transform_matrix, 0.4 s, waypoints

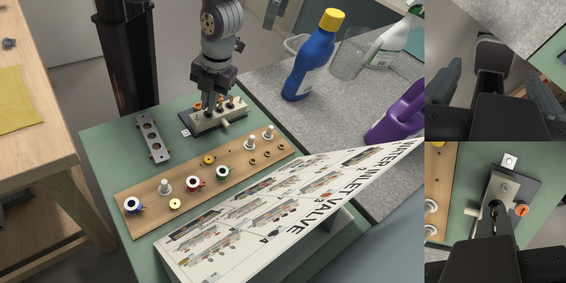R 391 -292 86, 0 1 -100, -100 -3 0, 8. L 411 49 186, 0 0 -100, 0 -100 0, 94. Base. Camera 580 -714 536, -22 57 -79, 87 49 11
right matrix: 0.031 -1.000 -0.004 0.391 -0.999 -0.031 0.005 -0.292 -0.005 0.004 -1.000 0.086; gripper: 0.008
left matrix: 1.000 0.000 -0.002 0.411 0.000 -1.000 0.001 0.049 -0.002 -0.001 -1.000 0.186; gripper: 0.094
base: 0.000 0.000 0.000

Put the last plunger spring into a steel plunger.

right matrix: 0.031 -1.000 -0.004 0.390 -0.999 -0.031 0.005 -0.293 -0.005 0.004 -1.000 0.080; gripper: 0.023
left matrix: 1.000 0.000 -0.001 0.411 0.000 -1.000 0.001 0.049 -0.001 -0.001 -1.000 0.186
